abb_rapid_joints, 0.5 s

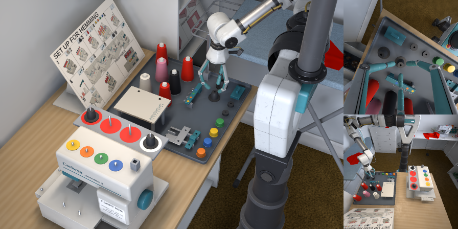R joints 74 82 -115 120 64 -57 -44, 365 -445 827, 0 0 -100, 0 100 0, 38, tips 0 -25 200, 22 12 200, -22 13 199. Torso joints 475. Base. Camera -170 965 2243, 32 -61 -72, -89 -46 0
MoveAbsJ [73.6,82.2,-114.7,119.6,64.3,-56.7,-43.9], vmax, fine, tool0;
g_MoveTo 37.7;
Set_thumb [0.0,-25.4,199.6];
Set_index [21.8,12.4,199.6];
Set_middle [-21.9,12.7,199.3];
Set_torso [475.0];
Set_base [0.0,0.0,0.0];

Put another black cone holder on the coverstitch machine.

MoveAbsJ [71.3,80.2,-115.6,117.1,62.5,-53.8,-42.7], vmax, fine, tool0;
g_MoveTo 37.8;
Set_thumb [0.0,-25.0,199.6];
Set_index [21.9,12.6,199.5];
Set_middle [-21.3,12.9,199.3];
Set_base [0.2,-0.1,0.0];
